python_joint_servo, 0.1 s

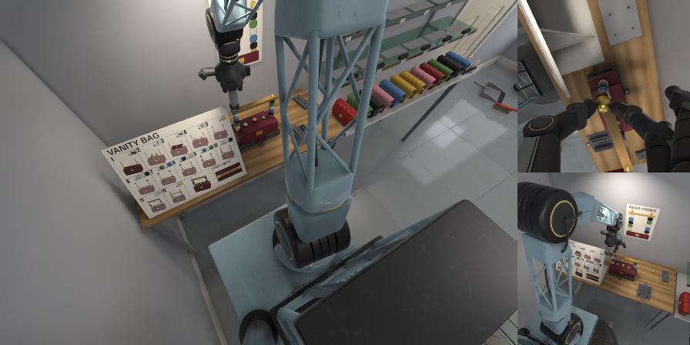R joints 9 14 2 116 -1 49 15, 599 -61 232, 0 0 -100, 93 -36 0, 20, tips 0 -23 175, 30 97 175, 0 20 177, -30 100 175. Torso joints 463. Camera -1 170 799, 44 -25 -86, -49 -87 0
arm.servo_j([0.151, 0.248, 0.042, 2.032, -0.011, 0.860, 0.270])
arm.gripper.move(0.020)
arm.move_thumb(0.000, -0.023, 0.175)
arm.move_index(0.030, 0.097, 0.175)
arm.move_middle(0.000, 0.020, 0.177)
arm.move_ring(-0.030, 0.100, 0.175)
torso.move(0.463)

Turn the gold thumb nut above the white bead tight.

arm.servo_j([0.203, 0.250, 0.102, 2.031, -0.030, 0.862, -0.088])
arm.gripper.move(0.028)
arm.move_thumb(0.000, -0.027, 0.175)
arm.move_index(0.030, 0.098, 0.175)
arm.move_middle(0.000, 0.024, 0.177)
arm.move_ring(-0.030, 0.099, 0.175)
